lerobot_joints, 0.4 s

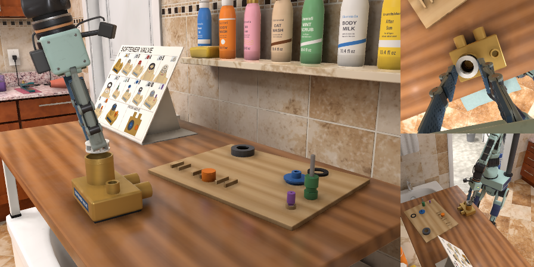R joints -49 13 -40 125 -2 35 46, 447 47 131, 21 -12 -97, -56 -83 -1, 42. Torso joints 341. Base. Camera -39 -463 302, 83 49 -25, 50 -86 -2
{"j1.pos": -49.5, "j2.pos": 12.6, "j3.pos": -40.1, "j4.pos": 124.8, "j5.pos": -2.1, "j6.pos": 35.1, "j7.pos": 46.3, "grip.pos": 30, "t1.pos": 340.8, "forward.pos": 0.0, "left.pos": 0.0, "turn_left.pos": 0.0}

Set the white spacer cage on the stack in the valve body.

{"j1.pos": -49.2, "j2.pos": 13.3, "j3.pos": -39.9, "j4.pos": 125.5, "j5.pos": -1.6, "j6.pos": 33.9, "j7.pos": 46.5, "grip.pos": 26, "t1.pos": 340.9, "forward.pos": -0.2, "left.pos": 0.0, "turn_left.pos": 0.0}
